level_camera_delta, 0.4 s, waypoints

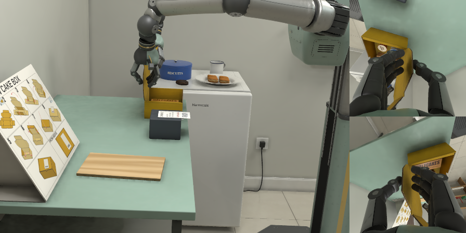R -91 399 2016, -7 93 -37, 97 -2 -25, 17, tips 0 -19 144, 23 16 146, 0 16 146, -23 15 146. L -98 395 1718, -5 93 36, -98 2 -19, 15, tips 0 16 145, 23 -16 147, 0 -16 147, -23 -15 147. Base. Camera 559, 1 30 95, 100 -4 0

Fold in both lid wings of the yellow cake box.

R509500499501525499489t500505500i500494500m500494500r500492500 L510502503500475500489t500497500i500508500m500507500r500506500 B500501500
